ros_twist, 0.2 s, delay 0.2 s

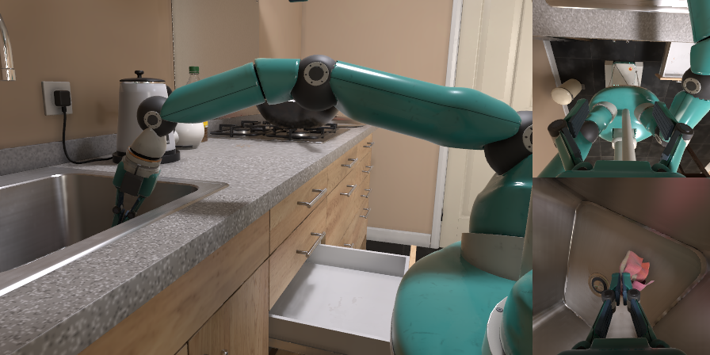R 747 -81 843, 40 4 -91, -83 -42 -38, 2. L 371 42 1215, 0 0 -100, 0 -100 0, 96. Camera 206 532 1103, 35 -91 -21, -93 -36 0

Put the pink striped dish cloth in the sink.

right_twist: {linear: {x: 0.002, y: 0.001, z: -0.015}, angular: {x: 0.00, y: 0.00, z: 0.00}}
right_gripper: {position: 0.000}
left_twist: {linear: {x: 0.000, y: 0.000, z: 0.000}, angular: {x: 0.00, y: 0.00, z: 0.00}}
left_gripper: {position: 0.096}
